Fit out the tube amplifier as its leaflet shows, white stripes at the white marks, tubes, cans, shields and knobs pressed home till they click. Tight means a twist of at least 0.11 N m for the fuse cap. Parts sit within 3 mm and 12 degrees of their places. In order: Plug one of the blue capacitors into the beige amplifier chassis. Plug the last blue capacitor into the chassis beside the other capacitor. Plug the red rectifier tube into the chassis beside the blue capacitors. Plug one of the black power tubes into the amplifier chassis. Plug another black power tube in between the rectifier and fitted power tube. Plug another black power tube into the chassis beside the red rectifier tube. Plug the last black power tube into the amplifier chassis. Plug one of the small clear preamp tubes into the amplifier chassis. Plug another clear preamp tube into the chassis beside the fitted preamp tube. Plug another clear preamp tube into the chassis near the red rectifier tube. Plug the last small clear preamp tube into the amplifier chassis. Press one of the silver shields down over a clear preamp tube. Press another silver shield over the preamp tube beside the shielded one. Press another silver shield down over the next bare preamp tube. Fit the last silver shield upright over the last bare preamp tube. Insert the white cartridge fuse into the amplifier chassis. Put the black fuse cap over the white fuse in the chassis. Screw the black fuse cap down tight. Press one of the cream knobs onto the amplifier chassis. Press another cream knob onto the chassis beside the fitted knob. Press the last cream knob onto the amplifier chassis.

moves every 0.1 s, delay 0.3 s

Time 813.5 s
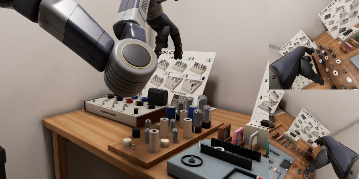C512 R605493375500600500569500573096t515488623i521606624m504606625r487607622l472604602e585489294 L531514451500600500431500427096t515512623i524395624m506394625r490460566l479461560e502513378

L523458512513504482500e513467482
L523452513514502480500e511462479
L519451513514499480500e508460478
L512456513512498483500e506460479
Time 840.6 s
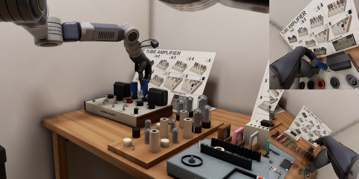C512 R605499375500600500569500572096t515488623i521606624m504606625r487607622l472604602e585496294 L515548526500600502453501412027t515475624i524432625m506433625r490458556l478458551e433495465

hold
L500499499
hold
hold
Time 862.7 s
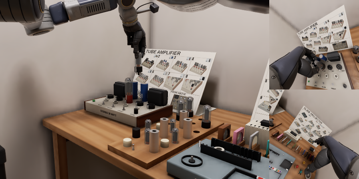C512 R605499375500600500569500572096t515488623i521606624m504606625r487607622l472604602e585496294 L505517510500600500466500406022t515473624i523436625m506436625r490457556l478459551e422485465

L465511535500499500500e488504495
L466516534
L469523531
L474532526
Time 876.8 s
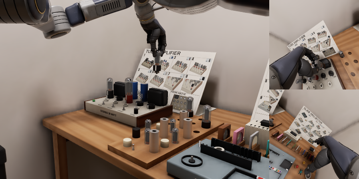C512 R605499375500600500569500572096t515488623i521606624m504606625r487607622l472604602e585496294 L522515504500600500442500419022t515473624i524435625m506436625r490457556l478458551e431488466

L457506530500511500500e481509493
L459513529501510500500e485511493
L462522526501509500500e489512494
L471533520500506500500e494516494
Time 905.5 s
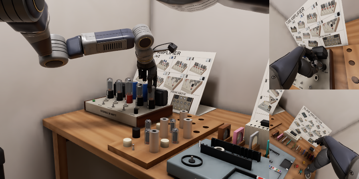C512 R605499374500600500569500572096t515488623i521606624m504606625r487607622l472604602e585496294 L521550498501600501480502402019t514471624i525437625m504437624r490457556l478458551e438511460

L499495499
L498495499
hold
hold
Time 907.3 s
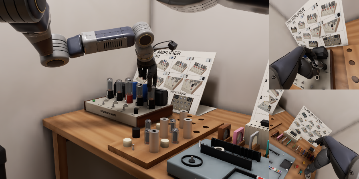C512 R605499375500600500569500573096t515488623i521606624m504606625r487607622l472604602e585496294 L521548498500600501480501402035t515478624i524428625m505428625r490459561l478459555e438510460

L499480494t501491499i499505499m500503499r500500501l500500501
L499480486500501500500t500497500i500503500m500502500r500500501l500500501
L497485473m500501500e499495502
L495492460500502500500e497500500
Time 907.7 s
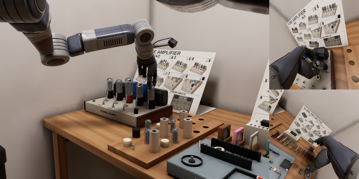C512 R605499375500600500569500572096t515488623i521606624m504606625r487607622l472604602e585496294 L521544498500600501480501402033t515477625i524429626m506429625r490460565l479461559e438508461

L495496452500503500500e499506497
L495499448t500501500e503508496
L495500447499503501500e507509496
L495500447499504501500e509508497
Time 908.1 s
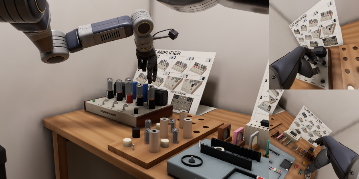C512 R605499375500600500569500573096t515488623i521606624m504606625r487607622l472604602e585496294 L520539484500600501477501403029t515475624i524431626m506431625r490460566l478461559e437508461

L494501446499503500500e513508496
L495501446500503500500e517506497
L495503447500503501500e521495502
L495507448499503501500e524483507
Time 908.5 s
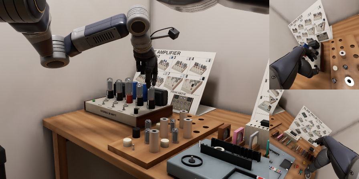C512 R605499375500600500569500572096t515488623i521606624m504606625r487607622l472604602e585496294 L518538461500600501473501404030t515476624i524431626m506431625r490460566l478461559e440512459

L495515455e524479508
L496524464499501500500e522481506
L498532478500501500500e514485505
L498534491e505493502
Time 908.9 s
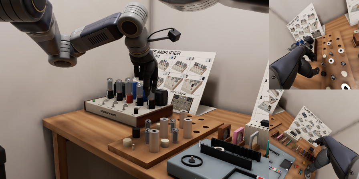C512 R605499375500600500569500572096t515488623i521606624m504606625r487607622l472604602e585496294 L516541438500600501469501405030t515476624i524431626m506431625r490460566l478461559e450507461

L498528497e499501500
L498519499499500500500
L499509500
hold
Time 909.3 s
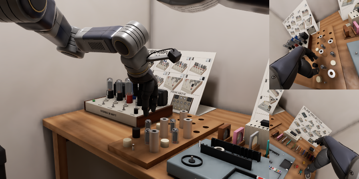C512 R605499375500600500569500572096t515488623i521606624m504606625r487607622l472604602e585496294 L515554430500600501468501405030t515476624i524431626m506431625r490460566l478461559e454504462

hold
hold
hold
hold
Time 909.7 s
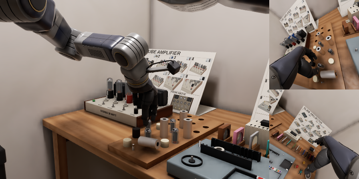C512 R605499375500600500569500572096t515488623i521606624m504606625r487607622l472604602e585496294 L515558430500600500468500405030t515476624i524431626m506431625r490460566l478461559e453505462

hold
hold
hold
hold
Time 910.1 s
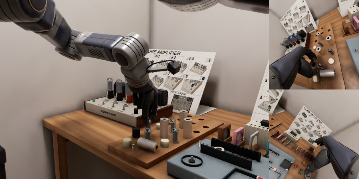C512 R605499375500600500569500572096t515488623i521606624m504606625r487607622l472604602e585496294 L515558430500600500468500405030t515476624i524431626m506431625r490460566l478461559e453505462

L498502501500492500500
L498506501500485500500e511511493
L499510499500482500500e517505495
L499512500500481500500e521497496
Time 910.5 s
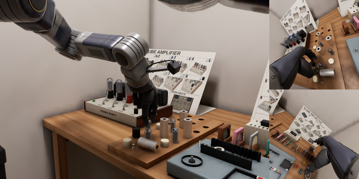C512 R605499375500600500569500572096t515488623i521606624m504606625r487607622l472604602e585496294 L515558430500600500470500405030t515476624i524431626m506431625r490460566l478461559e454506461

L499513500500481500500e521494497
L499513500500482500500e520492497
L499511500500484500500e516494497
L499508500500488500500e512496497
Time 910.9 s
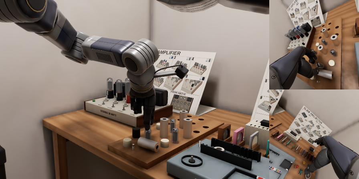C512 R605499375500600500569500572096t515488623i521606624m504606625r487607622l472604602e585496294 L515563431500600500498500400030t515476624i524431626m506431625r490460566l478461559e462506459

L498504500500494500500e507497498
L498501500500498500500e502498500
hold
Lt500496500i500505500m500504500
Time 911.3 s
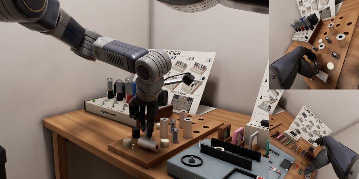C512 R605499375500600500569500572096t515488623i521606624m504606625r487607622l472604602e585496294 L515568431500600500519500402030t515476624i524431626m506431625r490460566l478461559e467504458

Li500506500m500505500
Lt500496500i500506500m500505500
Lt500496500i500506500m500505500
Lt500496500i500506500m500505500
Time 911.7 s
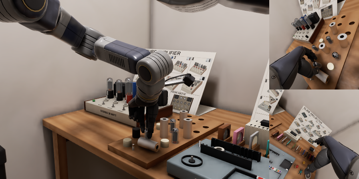C512 R605499375500600500569500572096t515488623i521606624m504606625r487607622l472604602e585496294 L514568431500600500520500402024t515473624i524435626m506434625r490460566l478461559e467504458

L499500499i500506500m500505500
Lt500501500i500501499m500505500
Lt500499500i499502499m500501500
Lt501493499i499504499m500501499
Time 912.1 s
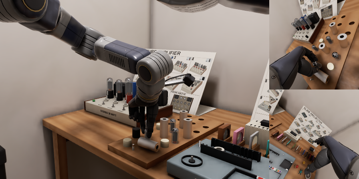C512 R605499375500600500569500572096t515488623i521606624m504606625r487607622l472604602e585496294 L515568431500600500520500402016t515471625i524440626m506439625r490460566l478461559e468504458

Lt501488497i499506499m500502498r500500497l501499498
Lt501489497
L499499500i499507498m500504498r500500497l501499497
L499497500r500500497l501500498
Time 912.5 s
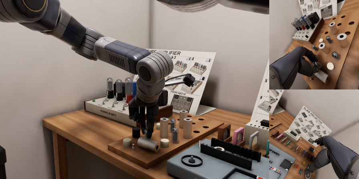C512 R605499375500600500569500572096t515488623i521606624m504606625r487607622l472604602e585496294 L515568430500600500520500402015t515470625i524441626m506440625r490460565l479461559e468504458

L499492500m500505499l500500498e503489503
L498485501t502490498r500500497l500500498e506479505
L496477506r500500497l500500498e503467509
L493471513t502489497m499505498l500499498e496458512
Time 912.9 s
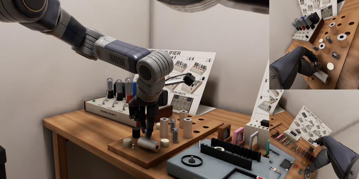C512 R605499375500600500569500572096t515488623i521606624m504606625r487607622l472604602e585496294 L515566431500600500520500402014t514470624i525442626m507440625r490460561l479460556e468502458

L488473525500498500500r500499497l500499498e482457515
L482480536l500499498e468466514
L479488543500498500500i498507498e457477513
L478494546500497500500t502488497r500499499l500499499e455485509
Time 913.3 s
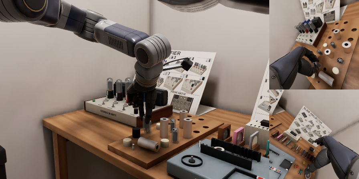C512 R605500375500600500569500572096t515488623i521606624m504606625r487607622l472604602e585496294 L512555437500600500521500402014t514470624i525442626m506441626r490459558l479460553e466486463

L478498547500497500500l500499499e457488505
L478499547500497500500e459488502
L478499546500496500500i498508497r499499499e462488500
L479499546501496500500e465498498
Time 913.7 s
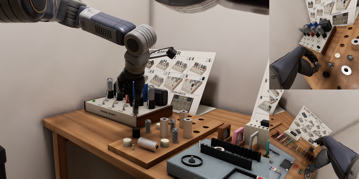C512 R605499375500600500569500572096t515488623i521606624m504606625r487607622l472604602e585496294 L503552457500600500525500403013t514470624i524442626m506441625r490458557l478458551e446477468

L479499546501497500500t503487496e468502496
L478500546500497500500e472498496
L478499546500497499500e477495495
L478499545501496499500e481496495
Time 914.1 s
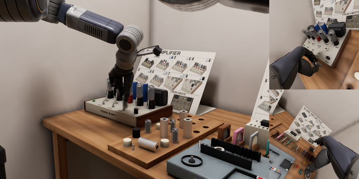C512 R605499375500600500569500572096t515488623i521606624m504606625r487607622l472604602e586496294 L494552478499600500530500405013t514470624i524442626m506441625r489457556l478458551e430475467

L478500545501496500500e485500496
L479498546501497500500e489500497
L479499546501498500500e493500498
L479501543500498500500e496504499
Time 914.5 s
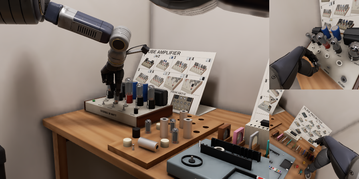C512 R605499375500600500569500573096t515488623i521606624m504606625r487607622l472604602e586496294 L485552499500600500535500406013t515469624i524441626m506441625r489457556l478458551e421473465

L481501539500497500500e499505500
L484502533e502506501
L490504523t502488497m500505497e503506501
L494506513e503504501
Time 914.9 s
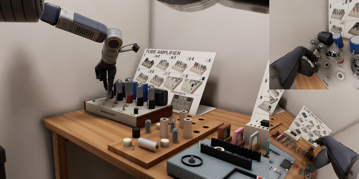C512 R605499375500600500569500572096t515488623i521606624m504606625r487607622l472604602e585496294 L476552519499600499539500408013t515469624i524441626m506441625r489457556l478458551e418474464

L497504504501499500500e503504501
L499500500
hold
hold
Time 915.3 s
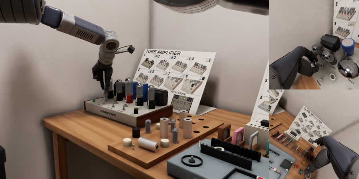C512 R605499375500600500569500572096t515488623i521606624m504606625r487607622l472604602e585496294 L473554526499600500540500408013t515470624i524442626m506441625r489457556l478458551e419476464

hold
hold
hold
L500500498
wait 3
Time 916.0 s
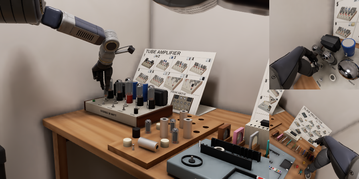C512 R605499375500600500569500572096t515488623i521606624m504606625r487607622l472604602e586496294 L473554526499600500540500408013t515470624i524442626m506441625r489457556l478458551e419476464

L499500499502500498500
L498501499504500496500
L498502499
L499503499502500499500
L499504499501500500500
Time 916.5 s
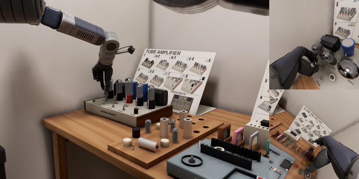C512 R605499375500600500569500572096t515488623i521606624m504606625r487607622l472604602e585496294 L473555526501600502540501408013t515470624i524442626m506441625r489457556l478458551e417477464

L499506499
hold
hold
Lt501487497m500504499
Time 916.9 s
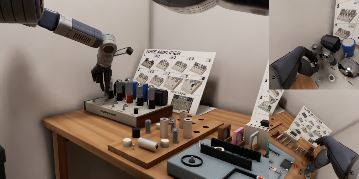C512 R605499375500600500569500572096t515488623i521606624m504606625r487607622l472604602e586496294 L473557526503600504540503408013t515470624i524442626m506441625r489457556l478458551e417478464

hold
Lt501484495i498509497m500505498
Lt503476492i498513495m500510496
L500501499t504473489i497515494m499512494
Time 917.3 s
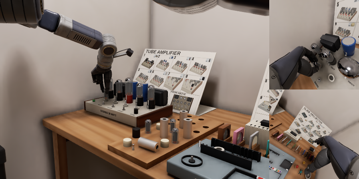C512 R605499375500600500569500572096t515488623i521606624m504606625r487607622l472604602e586496294 L473557526503600504540503408013t514470624i524442626m506441625r489457556l478458551e417479464

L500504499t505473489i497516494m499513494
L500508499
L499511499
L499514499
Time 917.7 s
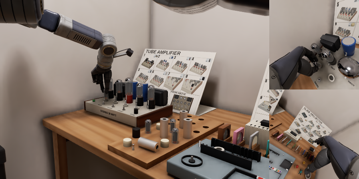C512 R605499375500600500569500572096t515488623i521606624m504606625r487607622l472604602e586496294 L473558526503600504540503408012t513468624i524442626m506441625r489457556l478458551e417479464

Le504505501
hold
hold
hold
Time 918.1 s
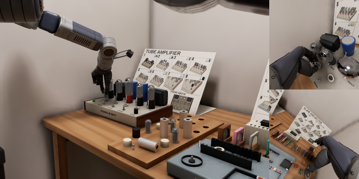C512 R605499374500600500569500572096t515488623i521606624m504606625r487607622l472604602e585496294 L473559526503600506540504408011t513468624i525443626m505441625r489457556l478458551e417480464

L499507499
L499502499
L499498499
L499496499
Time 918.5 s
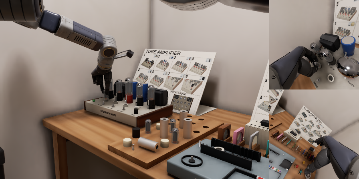C512 R605499374500600500569500572096t515488623i521606624m504606625r487607622l472604602e585496294 L473559526503600505540504408011t513468623i525444626m505441625r489457556l478458551e418479464

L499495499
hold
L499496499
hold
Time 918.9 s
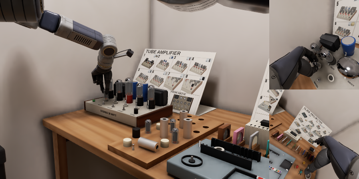C512 R605499376500600500569500573096t515488623i521606624m504606625r487607622l472604602e585496294 L473558526503600504540503408011t513468624i525443626m505441625r489457556l478458551e417479464

Lt504479493i497511496m500510496
Lt501493499i499504499m500503499
Lt500501500i500499500m500499500
Lt500502500i500498500m500498500
Lt500502499i500497499m500497499
Lt500503499i500496499m500496499
Lt501506500i499490500m500494500r500500503l500502504
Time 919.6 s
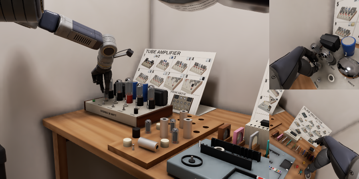C512 R605499375500600500569500572096t515488623i521606624m504606625r487607622l472604602e585495294 L473558526503600504540503408015t513471624i525442626m505440626r489457556l478458551e417479464

Lt502503500i499492500r500501504l500501503
Lt502501501r501502507l501502506
Lm501498500r500501504l501500503
L499498499r500499503l500500503
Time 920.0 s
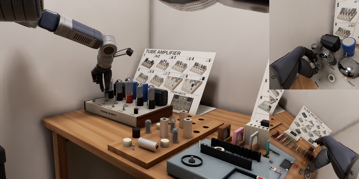C512 R605499375500600500569500572096t515488623i521606624m504606625r487607622l472604602e585496294 L473557526503600504540503408025t513475624i525435626m506435625r489458558l478459553e417479464

L500491499498500502500r500500502l500500502
L501484499496500503500t500501500i499499500m500499500r500500502e508488502
L503480494497501502500m500499500e504486501
L506479488499502501500r500500502l501500501e499487499
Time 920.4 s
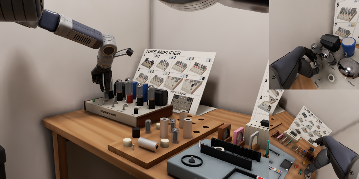C512 R605499375500600500569500572096t515488623i521606624m504606625r487607622l472604602e585496294 L473557526502600504540503408028t515475624i524432625m506432625r490458563l478460557e417478464

L513485476500503500500r500501501e499490499
L520492464500505500500r500501501e502492500
L524497458500507500500l500501501e505494501
L526499455499508500500e507497502
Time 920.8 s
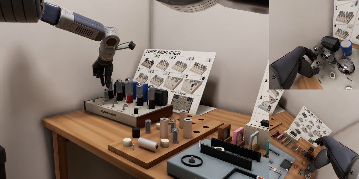C512 R605499375500600500569500572096t515488623i521606624m504606625r487607622l472604602e585496294 L475548522500600501538501407030t514476624i523431625m506431625r490459565l479460559e417472464

L527499453499509500500e510499503
L526499454500509500500e514499504
L526500454500509500500e518500505
L526500454499509500500e521503506
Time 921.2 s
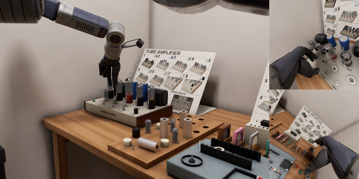C512 R605499375500600500569500572096t515488623i521606624m504606625r487607622l472604602e586496294 L486547503500600500527500404030t514476624i523431625m506431625r490460566l478461560e420470464

L526500453499510500500e525504505
L527500454500510500500e528505505
L526500454500509500500e532506504
L526500454499508500500e536505503
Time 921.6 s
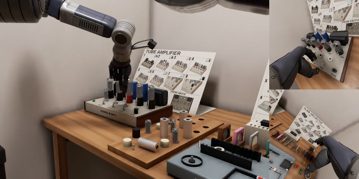C512 R605499375500600500569500572096t515488623i521606624m504606625r487607622l472604602e585496294 L498547483500600500513500401030t514476624i523431625m506431625r490460566l478461560e429470466

L525504455499507500500e539508501
L522508460500506500500e538512499
L515515471500505500500e529515498
L509521483e519514499
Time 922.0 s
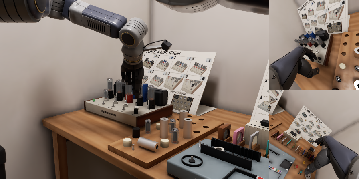C512 R605499375500600500569500572096t515488623i521606624m504606625r487607622l472604602e585496294 L510547462500600500500500400030t514476624i523431625m506431625r490460566l478461560e445473467

L503521493
L500516498
L499508500
hold
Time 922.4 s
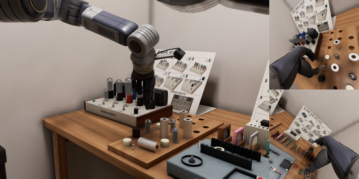C512 R605500375500600500569500573096t515488623i521606624m504606625r487607622l472604602e586496294 L516555451499600501494501400030t514476624i523431625m506431625r490460566l478461560e455479466

L499500500500501500500
hold
hold
hold
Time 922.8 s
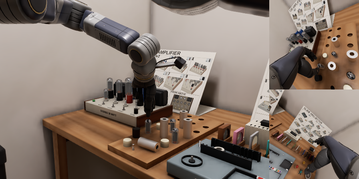C512 R605499375500600500569500572096t515488623i521606624m504606625r487607622l472604602e586496294 L516558451500600500494500400030t514476624i523431625m506431625r490460566l478461560e455481466

hold
L498499500
hold
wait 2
L499506499
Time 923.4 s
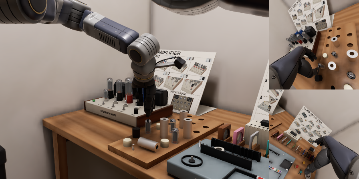C512 R605499375500600500569500572096t515488623i521606624m504606625r487607622l472604602e586496294 L516558451500600500493500400030t514476624i523431625m506431625r490460566l478461560e455481466

L499513499
L498517500
L499517500e502509499
L499515499e504505499
L499510499
